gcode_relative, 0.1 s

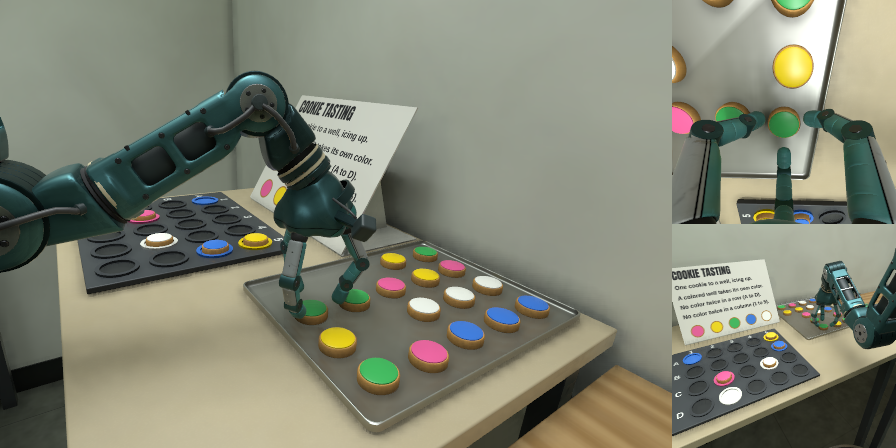R 447 -162 38, 0 0 -100, -79 61 0, 53, tips 0 -34 152, 30 17 153, -30 17 153. Base. Camera 140 -502 296, 67 66 -33, 72 -70 5

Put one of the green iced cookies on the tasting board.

G91 G1 X0.1 Y0.0 Z-4.4 A0.0 B0.0 C0.0 S51.0
M100 (thumb) 0.0 1.0 0.5
M100 (index) -1.5 -1.0 0.0
M100 (middle) 1.6 -0.8 0.0
